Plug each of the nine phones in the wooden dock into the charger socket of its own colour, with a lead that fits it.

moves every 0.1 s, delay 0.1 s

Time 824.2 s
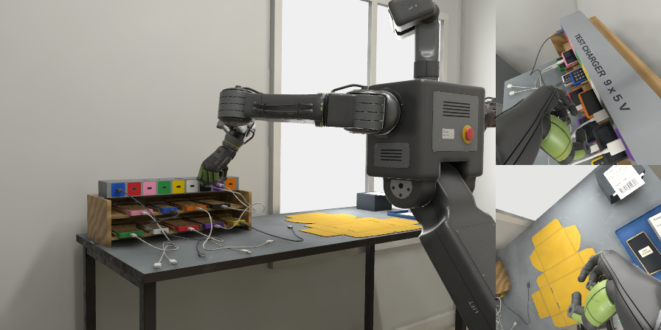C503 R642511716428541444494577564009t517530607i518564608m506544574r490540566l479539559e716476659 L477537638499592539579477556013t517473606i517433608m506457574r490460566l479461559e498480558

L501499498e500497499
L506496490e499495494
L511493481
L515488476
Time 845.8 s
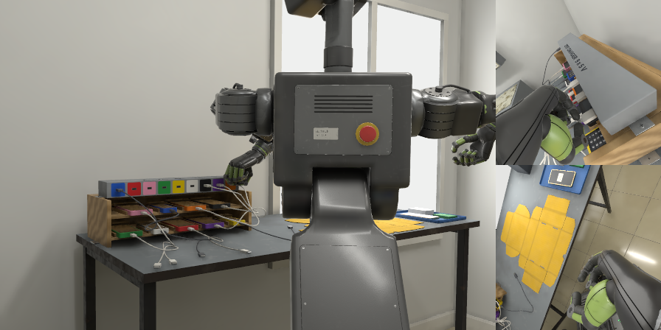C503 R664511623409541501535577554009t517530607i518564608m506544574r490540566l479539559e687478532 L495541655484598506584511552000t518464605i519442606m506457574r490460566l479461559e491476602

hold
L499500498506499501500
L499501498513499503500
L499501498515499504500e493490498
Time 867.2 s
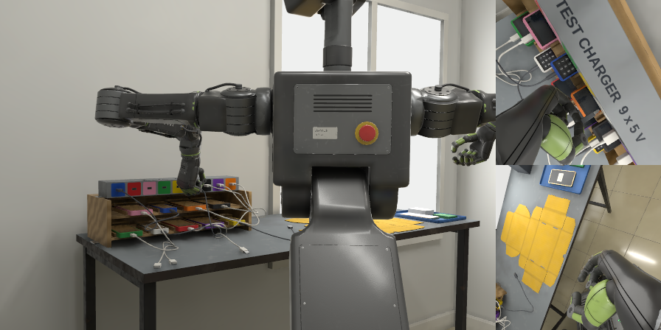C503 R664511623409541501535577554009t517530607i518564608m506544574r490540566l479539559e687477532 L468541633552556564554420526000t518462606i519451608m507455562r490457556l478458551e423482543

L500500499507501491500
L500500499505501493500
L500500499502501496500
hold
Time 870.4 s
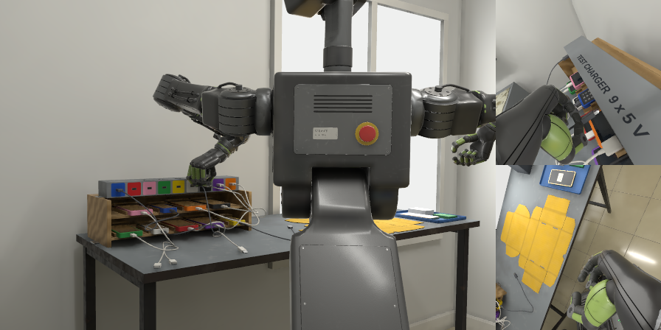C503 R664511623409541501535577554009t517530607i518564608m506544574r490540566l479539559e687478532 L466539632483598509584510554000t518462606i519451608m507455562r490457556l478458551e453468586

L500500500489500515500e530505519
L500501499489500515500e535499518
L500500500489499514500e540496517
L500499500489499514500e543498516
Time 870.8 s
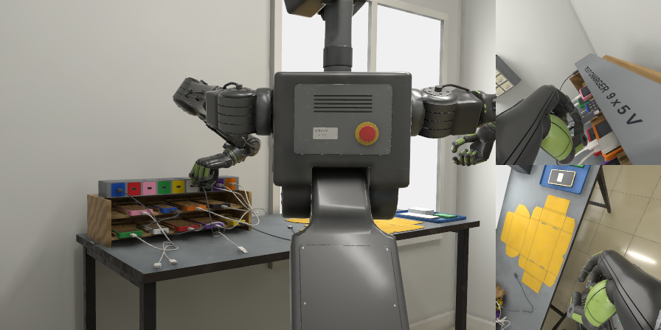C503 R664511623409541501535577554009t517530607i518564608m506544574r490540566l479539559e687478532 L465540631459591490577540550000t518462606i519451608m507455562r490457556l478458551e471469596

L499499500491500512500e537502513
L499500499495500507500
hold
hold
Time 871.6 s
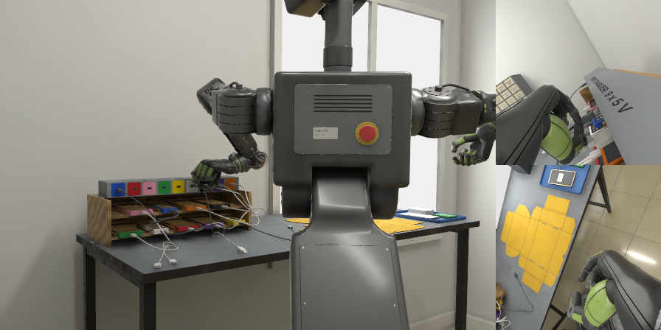C503 R664511623409541501535577554009t517530607i518564608m506544574r490540566l479539559e687478532 L465539631446582480570556545000t518462606i519451608m507455562r490457556l478458551e481469599

hold
L499499496503501496500
L500498493507502492500
L500497490510503489500
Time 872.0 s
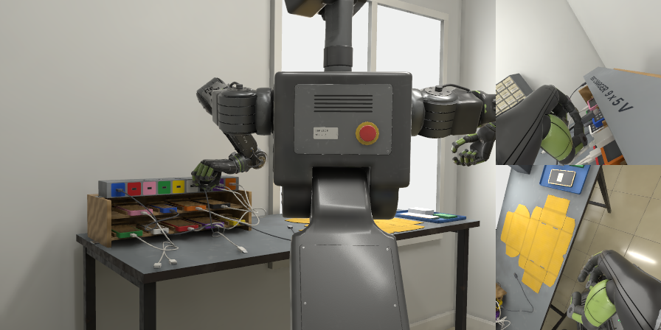C503 R664511623409541501535577554009t517530607i518564608m506544574r490540566l479539559e687478532 L465540631448584482571554545000t518462606i519451608m507455562r490457556l478458551e479468598

L500497487512502487500t501489494i503512491
L502496481514498484500t501486492i503514489e468478479
L505496476515493480500t502484491i504516487e461482473
L506497472514489480500t502481488i504518485e453496470
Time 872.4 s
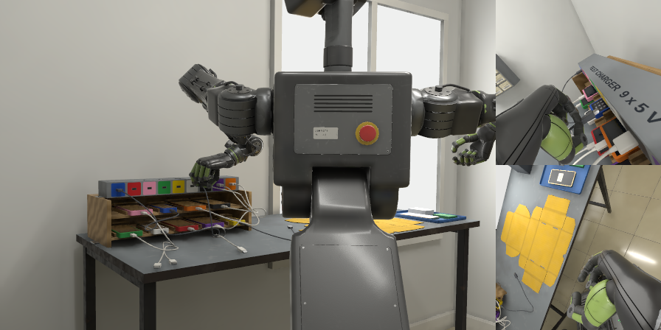C503 R664511623409541501535577554009t517530607i518564608m506544574r490540566l479539559e687478532 L467539626465594499580530552000t518463606i519451608m507455562r490457556l478458551e467459591

L505500471512486482500t503479486i505519483e455505470
L504503474508479490500t503477484i505521481e474506482
L503506477503473497500t503479486i505520483
L503508478500471499500t502482489i504517486
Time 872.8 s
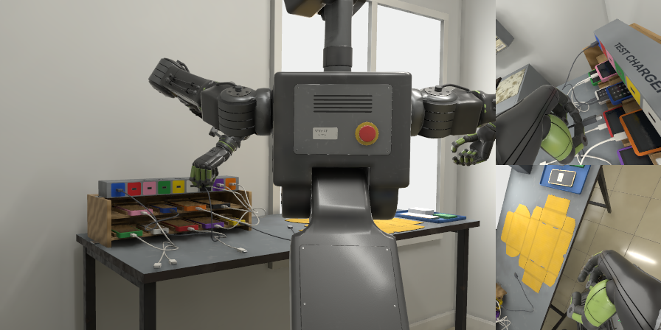C503 R664511623409541501535577554009t517530607i518564608m506544574r490540566l479539559e687478532 L470539614487598512569500572000t518463606i519451608m507455562r490457556l478458551e450459579

L502509478499471500500t501486492i503514489m500499499l500499499
L501509478500471500500t501489494i503511492e486516493
L500509478500471499500e483518490
L499509478500471499500m500500501l501501501e484515488
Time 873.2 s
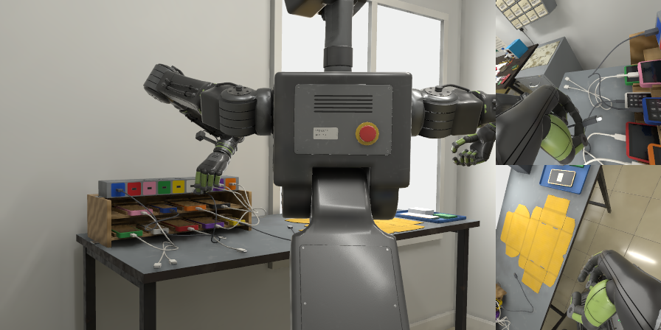C503 R664511623409541501535577554009t517530607i518564608m506544574r490540566l479539559e687478532 L472543604483598505526500597000t518463607i519451608m507454562r490457555l478457550e443466576

L500509478500470500500e482517485
L501509478500470500500e480518481
L501509478500471500500e478520476
L501510478500471500500
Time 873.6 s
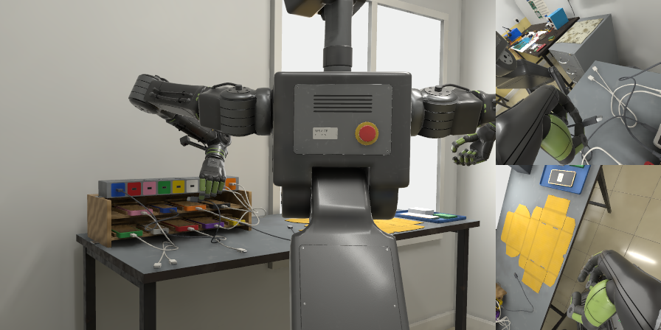C503 R664511623409541501535577554009t517530607i518564608m506544574r490540566l479539559e687478532 L472547595483598497486500599000t518464607i519450608m507454562r490457556l478458551e437471571

L500509478500471500500
L500509478501471500500e481516468
L500509478501471500500
L500510479500471499500
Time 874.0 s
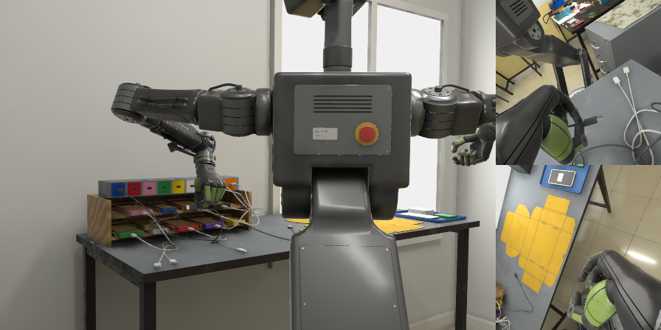C503 R664511623409541501535577554009t517530607i518564608m506544574r490540566l479539559e687478532 L473551586485598490444500583000t518464607i519451608m507454562r490457556l478458551e428479558

L501512481500471499500
L500515484500471500500
L500518486500471500500
L500520488501471500500
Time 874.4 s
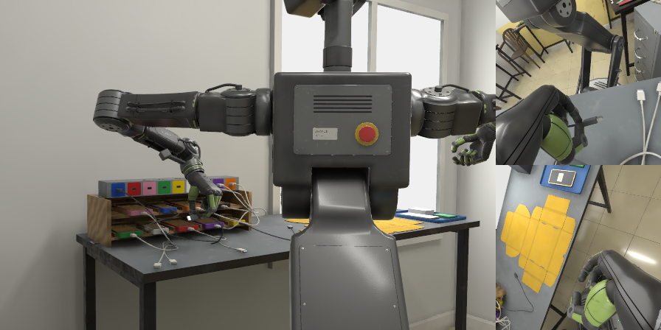C503 R664511623409541501535577554009t517530607i518564608m506544574r490540566l479539559e687478533 L473557577491598485414500550000t518464607i519451608m507454562r490457556l478458551e422484542

L500521490501471500500
L499521491501472500500
L500520491500473500500t501487493i503513491e498502473
L500519493500476500500t501485491i503514488e499499480
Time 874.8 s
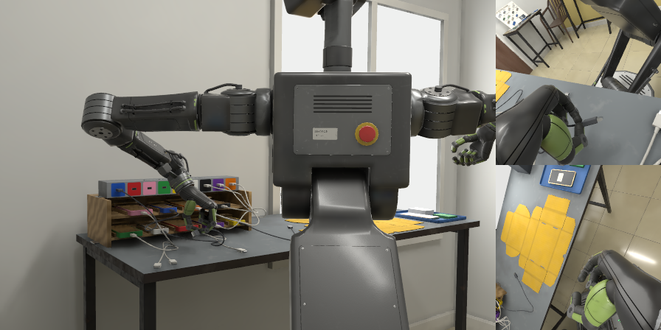C503 R664511623409541501535577554009t517530607i518564608m506544574r490540566l479539559e687478533 L473568573499598482400500503000t518464607i519451608m507454562r490457556l478458551e420488525

L499518495501482500500t502483489i504516486e500499488
L500517497501490500500t501487492i503513490e499498498
L500514499t501488494i503511492
L500511500
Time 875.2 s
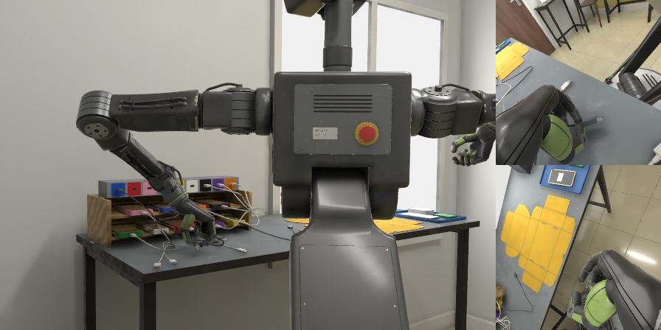C503 R664511623409541501535577554009t517530607i518564608m506544574r490540566l479539559e687478533 L474576571503598483402500480000t518463607i519451608m507454562r490457556l478458551e420487523

L500509500
Li503512491
Lt501487493
L500501498t501485491i503514489
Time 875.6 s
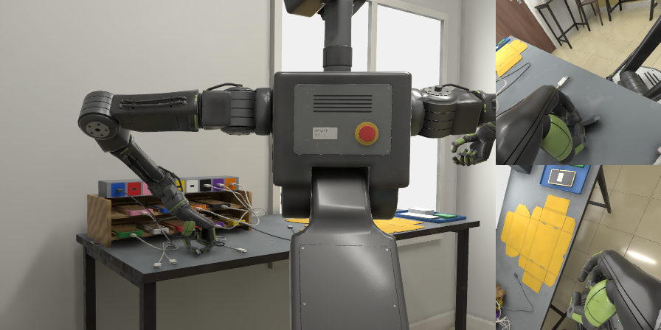C503 R664511623409541501535577554009t517530607i518564608m506544574r490540566l479539559e687478533 L474579571503599483402500480000t518464607i519451608m507454562r490457556l478458551e420487525

Lt502483490i504516487
Lt502481488i504518485
Lt503479486i505519483
Lt502483489i504515487m500501501r500501501l500500501
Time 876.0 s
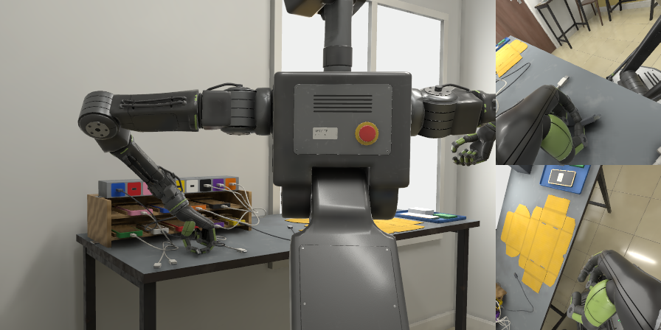C503 R664511623409541501535577554009t517530607i518564608m506544574r490540566l479539559e687478533 L474579571503599483402500480000t518463606i519451608m507454562r490457556l478458551e420487525

Lt500495496i500500495m500503504r500502503l501501503
Lt499507501i498485499m500501509r500504506l501502507
Lt499512501i498482500m499501510r500502505l500502505
Lt499514503i497482502r500501504l500501503
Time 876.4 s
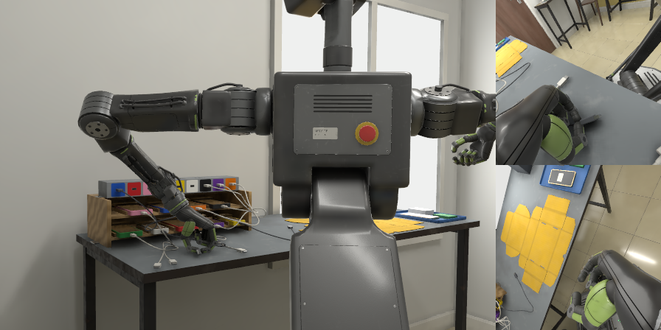C503 R664511623409541501535577554009t517530607i518564608m506544574r490540566l479539559e687478533 L474579571503599483402500480000t518463605i519447606m507457567r490459559l479460554e420487525

Lt500507500i499493501m500500502l500500502
Lm500500501r500500502
Lr500500502l501500502
L499496500i500501500r500500502
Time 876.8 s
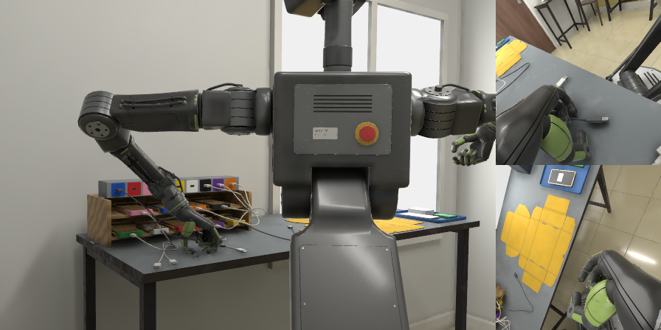C503 R664511623409541501535577554009t517530607i518564608m506544574r490540566l479539559e687478533 L474579571503599483402500480016t517475606i517431608m506457573r490460563l478461558e420487525

L499492500t500499500r500500502
L499489502
L499487506
L498486511
